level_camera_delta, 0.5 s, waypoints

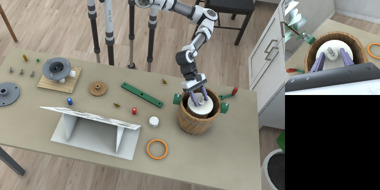R 326 1082 673, 42 66 -62, -83 0 -56, 50. Base. Camera 1278, 4 84 54, 100 -4 0

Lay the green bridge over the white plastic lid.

R467449533501497501514 B500500500
